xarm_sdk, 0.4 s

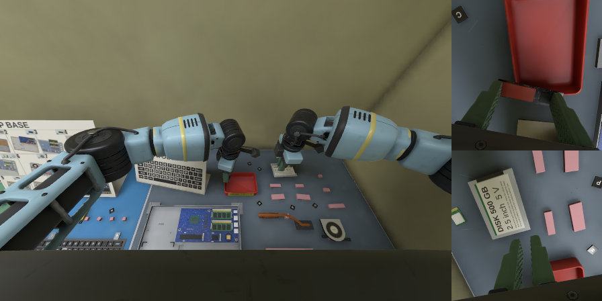R 501 -215 92, 0 0 -100, -100 1 0, 12. L 494 -13 63, 1 1 -100, -95 32 -1, 60. Base. Head 0 50. Camera 172 0 585, 64 0 -77, 0 -100 0
right.set_servo_cartesian([501.0, -214.8, 92.0, 179.9, 0.0, -90.4])
right.set_gripper_position(90)
left.set_servo_cartesian([494.1, -13.2, 62.9, -179.6, 0.9, -108.4])
left.set_gripper_position(467)
base.move(0.0, 0.0, 0.0)
head.move(-0.1, 50.4)

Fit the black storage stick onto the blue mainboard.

right.set_servo_cartesian([501.0, -214.7, 92.0, 179.9, 0.0, -90.4])
left.set_servo_cartesian([397.4, -15.3, 61.1, -179.6, 0.8, -79.5])
left.set_gripper_position(450)
base.move(0.0, 0.1, 0.0)
head.move(0.0, 50.3)
